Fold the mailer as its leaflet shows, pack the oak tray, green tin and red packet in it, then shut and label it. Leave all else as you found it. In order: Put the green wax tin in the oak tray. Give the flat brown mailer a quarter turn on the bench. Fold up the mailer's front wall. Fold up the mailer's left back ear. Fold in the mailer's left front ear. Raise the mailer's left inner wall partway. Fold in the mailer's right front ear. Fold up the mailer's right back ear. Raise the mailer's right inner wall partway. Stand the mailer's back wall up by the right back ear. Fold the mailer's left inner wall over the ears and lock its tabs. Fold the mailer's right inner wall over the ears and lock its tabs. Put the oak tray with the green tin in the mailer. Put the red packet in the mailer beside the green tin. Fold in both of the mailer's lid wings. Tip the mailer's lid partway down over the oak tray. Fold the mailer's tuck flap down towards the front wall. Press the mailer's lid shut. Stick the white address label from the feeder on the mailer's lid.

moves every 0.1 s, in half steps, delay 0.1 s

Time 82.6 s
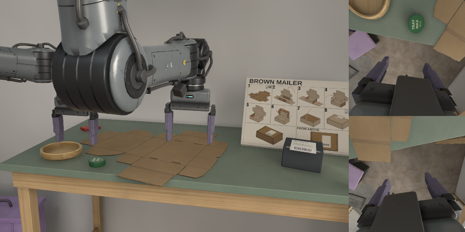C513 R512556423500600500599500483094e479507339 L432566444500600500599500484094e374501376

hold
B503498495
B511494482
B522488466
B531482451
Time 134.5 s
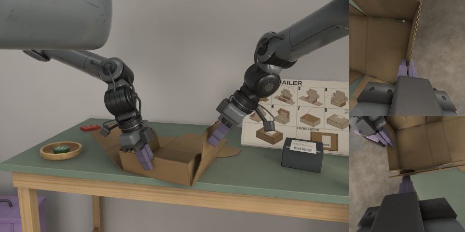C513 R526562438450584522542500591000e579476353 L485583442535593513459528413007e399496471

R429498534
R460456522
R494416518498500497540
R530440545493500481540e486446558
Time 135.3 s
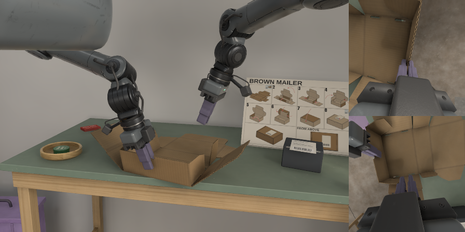C513 R525553461473596512541500591018e567467382 L486583443532595506458519411007e400494472

R552540566484500465540e391492602 L504500510475500513500
R545546559488500470540e389514587 L503498505480498510500
R532574541494500478540e402544562 L501500502488498507500
R519600523 L500500500495500503500
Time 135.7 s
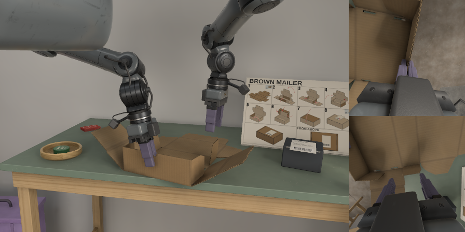C513 R534562474495600501542501591068e543466405 L486583445524597491457502410007e402493472

R510604508500500496500
R505584504
R503548501
hold
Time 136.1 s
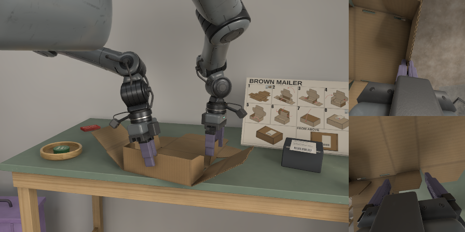C513 R536583478499600500542500591094e527481410 L486583445524597489457500410007e403493472

hold
hold
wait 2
R500502500
hold
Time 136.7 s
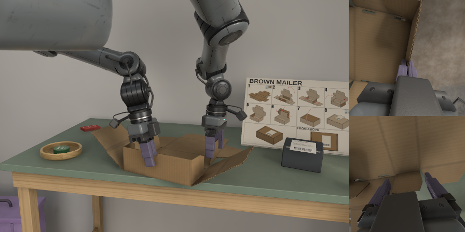C513 R537584478500600500542500591094e526483410 L486583445524597489457500410007e402493472

R498502501
hold
hold
R500500496
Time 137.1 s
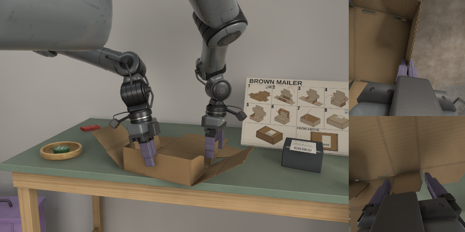C513 R537584478500600500542500591094e525483410 L486583445524597489457500410007e402493472

R491496482498502501500
R485488467500504500500
R485476472 L500500504
R485470476 L505500511
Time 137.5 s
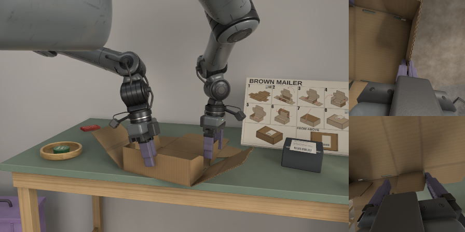C513 R535583474500600500543500590094e534480408 L486583444523597488456500410007e402493472

R482472478 L504500518
R483476475 L505500523
R482480471 L507500526
R480484468 L509500530
